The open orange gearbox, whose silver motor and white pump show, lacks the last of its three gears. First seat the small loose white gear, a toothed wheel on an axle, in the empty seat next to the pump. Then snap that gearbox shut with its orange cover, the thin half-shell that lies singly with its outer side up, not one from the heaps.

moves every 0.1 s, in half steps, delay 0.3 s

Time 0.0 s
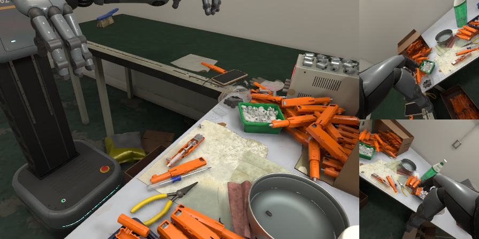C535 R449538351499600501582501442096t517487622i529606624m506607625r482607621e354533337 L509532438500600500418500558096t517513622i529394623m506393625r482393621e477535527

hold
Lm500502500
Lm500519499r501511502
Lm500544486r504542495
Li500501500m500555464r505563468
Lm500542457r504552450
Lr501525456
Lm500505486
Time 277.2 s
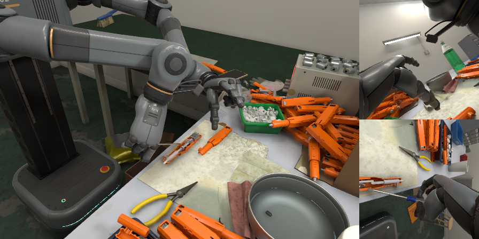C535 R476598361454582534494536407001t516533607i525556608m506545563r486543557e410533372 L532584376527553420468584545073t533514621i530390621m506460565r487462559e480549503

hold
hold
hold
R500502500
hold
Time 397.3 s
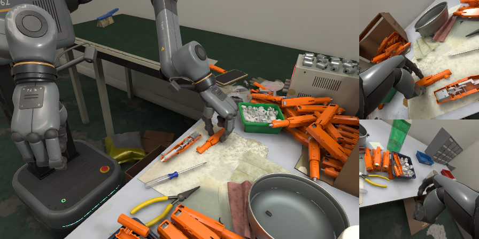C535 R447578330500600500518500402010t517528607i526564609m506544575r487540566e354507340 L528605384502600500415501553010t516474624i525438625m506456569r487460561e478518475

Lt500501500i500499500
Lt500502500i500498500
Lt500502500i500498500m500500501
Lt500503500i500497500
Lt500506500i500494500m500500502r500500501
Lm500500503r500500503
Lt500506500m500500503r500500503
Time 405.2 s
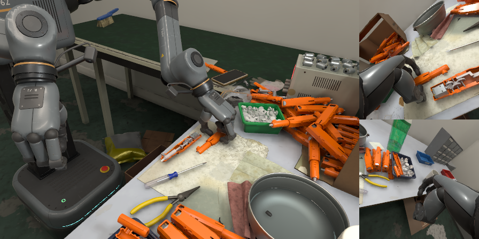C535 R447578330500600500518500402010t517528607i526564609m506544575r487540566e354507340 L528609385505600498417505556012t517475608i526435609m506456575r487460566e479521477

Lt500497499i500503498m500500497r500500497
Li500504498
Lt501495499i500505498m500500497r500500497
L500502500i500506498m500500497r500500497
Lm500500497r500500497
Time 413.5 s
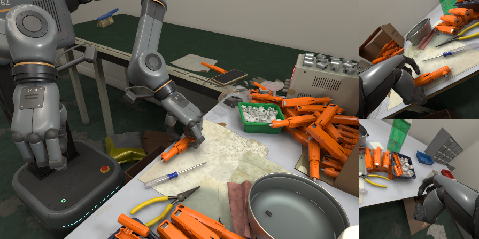C535 R447578330500600500518500402010t517528607i526564609m506544575r487540566e354507340 L505606375509599495415510551019t517479608i526429609m506456574r487460566e477518473

L498476499492520491500
L500478500489524488500
L498482499490526486500
L498484499490526486500e508500532
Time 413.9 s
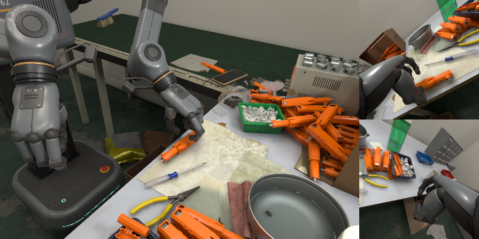C535 R447578330500600500518500402010t517528607i526564609m506544575r487540566e354507340 L505598375512599491419515556019t517479608i526429609m506456575r487460566e479515477

L498484499489526488500
L500486500489524488500
L500492500494514492500
hold
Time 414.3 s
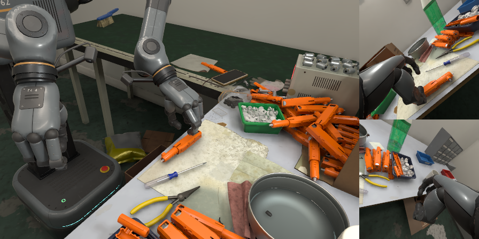C535 R447578330500600500518500402010t517528607i526564609m506544575r487540566e354507340 L505594374520596481433528569019t517479608i526429609m506456575r487460566e480516484

hold
hold
hold
Lt513493503i501493503m500500506r500500502
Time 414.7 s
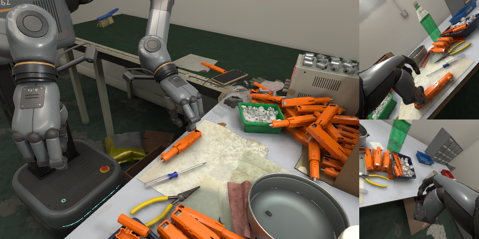C535 R448578330500600500518500402010t517528607i526564609m506544575r487540566e354507340 L505593374522594476441533574019t517479608i526429609m506456575r487460566e481517487

Lt535476502i503470508m500489531r500501516
Lt548456491i505445499m500446549r499475547
Lt538441474i506441485m500403527r494424546
Lt507439464i504463484m500403494r492403517
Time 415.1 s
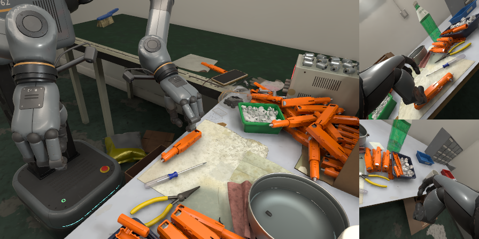C535 R447578330500600500518500402010t517528607i526564609m506544575r487540566e354507340 L505593374522594476441533574018t524476610i527425611m506457579r487460568e481517487

L500498500498502499500t492459473i502486489r492420483
Li501494494m500488491r497470485
L500500500500500500500t494497500i499507507m500507506r499493494
Lt496512509i496536524m500544520r502524514
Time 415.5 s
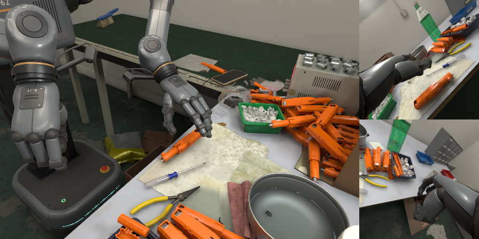C535 R447578330500600500518500402010t517528607i526564609m506544575r487540566e354507340 L505593374522594475441533574032t570409581i533362602m506358612r481379615e481517487

L500500500t490527513i493571528m500586501r506567512
Lt478540509i492579515m500591465r508592479
Lt468545500m500558455r505571454
Lt475531495i498525496r502531454
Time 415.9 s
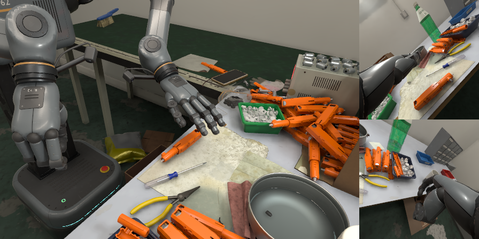C535 R447578330500600500518500402010t517528607i526564609m506544575r487540566e354507340 L505592374522594475441533574008t559405581i530381617m506379622r480375612e481518487

Lt486517495m500503490
Li500501500m500501494r500500492
L500502500t490503494i500496502m500500495r500500497
L497512501t496502498
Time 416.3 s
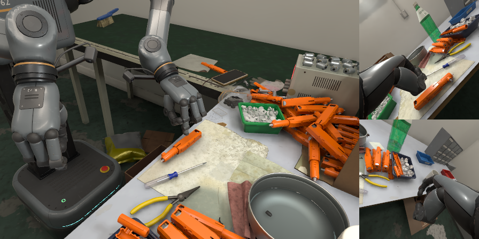C535 R447578330500600500518500402010t517528607i526564609m506544575r487540566e354507340 L505592374522594475441533574000t535450587i523457622m506456581r487460572e481518487

L495524503t497501499i500501500
L495530503500498500500t499500498i500502499
L495528503
L496518501
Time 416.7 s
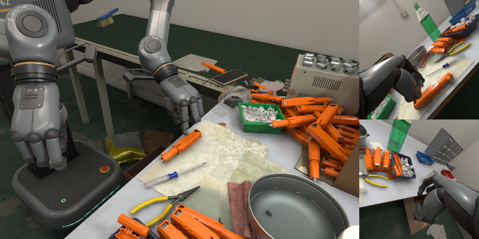C535 R447578330500600500518500402010t517528607i526564609m506544575r487540566e354507340 L504594374522594475441533574000t525456582i524451624m506456575r487460567e481520487

Li500499500
hold
hold
L501502503
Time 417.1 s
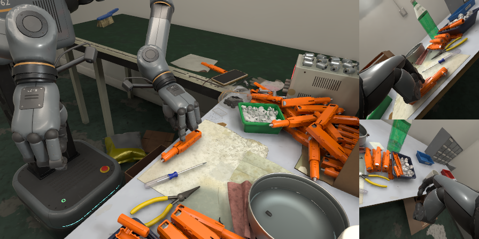C535 R447578330500600500518500402010t517528607i526564609m506544575r487540566e354507340 L503599374522594475441533573000t524457581i523453624m506456575r487460567e482523486

L501504504
L500508506
L501510504e500500500
L499512502
L500516500
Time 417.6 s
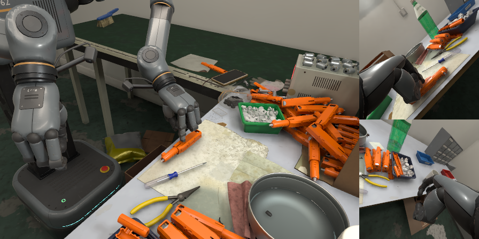C535 R447578330500600500518500402010t517528607i526564609m506544575r487540566e354507340 L503600375522594475441533573000t524457581i523453624m506456575r487460567e482523487

L500520500
L500526500501500503500
Li500498501
L499526502
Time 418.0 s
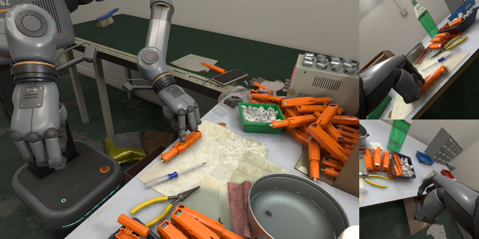C535 R447577330501600500518500402010t517528607i526564609m506544575r487540566e354507340 L504600375523594474441534573000t524457581i523453624m506456575r487460567e482524487

hold
Li500501500
L500528500
L500534500i500502499
